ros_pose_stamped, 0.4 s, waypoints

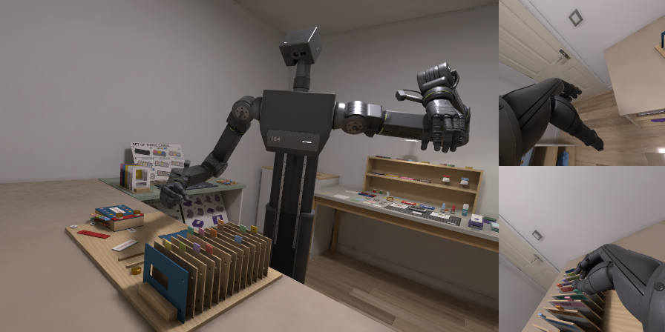R 446 -254 198, 42 89 -17, 90 -43 0, 8, tips 12 29 105, 20 50 106, 5 50 105, -9 34 56, -18 33 50. L 395 361 419, 0 0 -100, -100 0 0, 81, tips 13 10 103, 18 -89 104, 3 -90 105, -11 -90 102, -24 -88 86. Base. Camera 1102 124 400, -96 -27 -12, -28 95 10
right_pose: {position: {x: 0.4460, y: -0.2545, z: 0.1979}, orientation: {x: -0.647, y: -0.411, z: -0.543, w: 0.344}}
right_gripper: {position: 0.0084}
right_thumb: {thumb_x: 0.0123, thumb_y: 0.0290, thumb_z: 0.1048}
right_index: {index_x: 0.0198, index_y: 0.0501, index_z: 0.1056}
right_middle: {middle_x: 0.0051, middle_y: 0.0499, middle_z: 0.1052}
right_ring: {ring_x: -0.0086, ring_y: 0.0338, ring_z: 0.0555}
right_little: {little_x: -0.0183, little_y: 0.0325, little_z: 0.0504}
left_pose: {position: {x: 0.3954, y: 0.3606, z: 0.4190}, orientation: {x: 0.707, y: -0.707, z: 0.000, w: 0.001}}
left_gripper: {position: 0.0806}
left_thumb: {thumb_x: 0.0126, thumb_y: 0.0104, thumb_z: 0.1033}
left_index: {index_x: 0.0177, index_y: -0.0891, index_z: 0.1042}
left_middle: {middle_x: 0.0034, middle_y: -0.0896, middle_z: 0.1052}
left_ring: {ring_x: -0.0105, ring_y: -0.0901, ring_z: 0.1021}
left_little: {little_x: -0.0236, little_y: -0.0879, little_z: 0.0857}
base: {forward: 0.0000, left: 0.0000, turn_left: 0.000}

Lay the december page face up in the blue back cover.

right_pose: {position: {x: 0.4735, y: -0.2439, z: 0.1209}, orientation: {x: -0.645, y: -0.413, z: -0.541, w: 0.347}}
right_gripper: {position: 0.0082}
right_thumb: {thumb_x: 0.0126, thumb_y: 0.0285, thumb_z: 0.1045}
right_index: {index_x: 0.0199, index_y: 0.0498, index_z: 0.1051}
right_middle: {middle_x: 0.0056, middle_y: 0.0495, middle_z: 0.1053}
right_ring: {ring_x: -0.0086, ring_y: 0.0338, ring_z: 0.0556}
right_little: {little_x: -0.0181, little_y: 0.0325, little_z: 0.0505}
left_pose: {position: {x: 0.3955, y: 0.3606, z: 0.4190}, orientation: {x: 0.707, y: -0.707, z: 0.000, w: 0.002}}
base: {forward: 0.0000, left: 0.0001, turn_left: 0.000}
